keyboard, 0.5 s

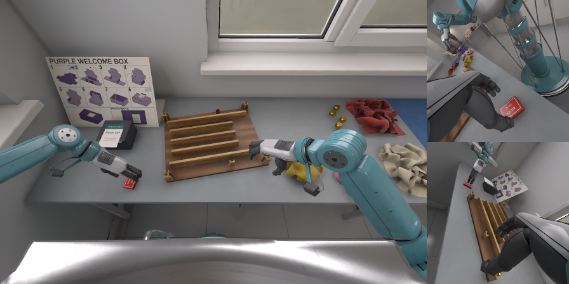R 157 481 241, -6 100 4, -77 -7 64, 70, tips 15 4 124, 21 89 125, 4 89 125. L -319 588 242, 1 100 0, -99 1 17, 64, tips 15 -7 124, 21 -87 126, 4 -86 125. Base. Head 0 56. Camera 1427, 0 83 56, 100 0 0

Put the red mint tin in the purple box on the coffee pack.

L> f39
